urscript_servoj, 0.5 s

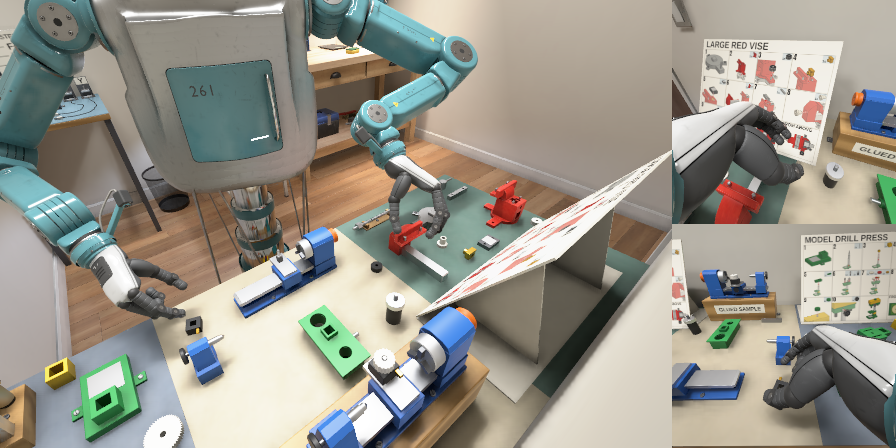R joints 7 48 -33 115 45 -35 51, 404 -148 75, -3 66 -75, 100 2 -3, 30, tips 15 16 125, 15 78 125, 6 43 74. L joints 39 65 -72 133 -2 -82 150, 438 281 142, 55 -33 -77, -50 -86 0, 43, tips 15 -18 124, 24 -76 125, 6 -76 125. Torso joints 365. Base. Camera 833 23 503, -77 21 -61, 29 96 -3
servoj([0.1183, 0.8308, -0.5695, 2.0006, 0.7799, -0.6078, 0.8914]) # right
rq_move(176) # right
set_thumb([0.015, 0.016, 0.125]) # right
set_index([0.015, 0.078, 0.125]) # right
set_middle([0.006, 0.043, 0.074]) # right
servoj([0.6840, 1.1358, -1.2600, 2.3213, -0.0298, -1.4276, 2.6108]) # left
rq_move(141) # left
set_thumb([0.015, -0.018, 0.124]) # left
set_index([0.024, -0.076, 0.125]) # left
set_middle([0.006, -0.076, 0.125]) # left
set_torso([0.365])
set_base([0.000, 0.000, 0.0000])

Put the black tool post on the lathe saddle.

servoj([0.1499, 0.9152, -0.6242, 1.8728, 0.9765, -0.4401, 0.7314]) # right
rq_move(189) # right
set_thumb([0.015, 0.019, 0.124]) # right
set_index([0.015, 0.075, 0.125]) # right
set_middle([0.006, 0.043, 0.075]) # right
servoj([0.6841, 1.1352, -1.2601, 2.3219, -0.0298, -1.4295, 2.6104]) # left
rq_move(142) # left
set_base([0.000, 0.000, 0.0001])
